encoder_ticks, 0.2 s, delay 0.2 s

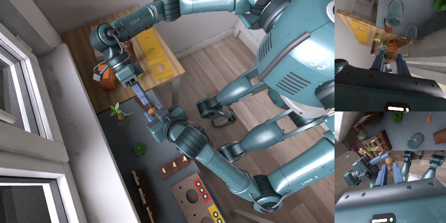R joints 73 32 -58 74 -67 91 -139, 510 -83 205, -24 68 -69, -7 -72 -69, 17. L joints 45 16 -38 103 -118 74 163, 495 -47 171, 26 -76 -59, 95 32 0, 35. Torso joints 246. Base. Camera 520 186 717, -11 -37 -92, -94 35 -2
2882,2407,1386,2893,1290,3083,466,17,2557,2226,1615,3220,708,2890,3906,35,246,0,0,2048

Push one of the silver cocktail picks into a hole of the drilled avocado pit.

2879,2409,1386,2899,1287,3078,465,0,2557,2226,1615,3221,708,2890,3906,0,246,0,0,2048
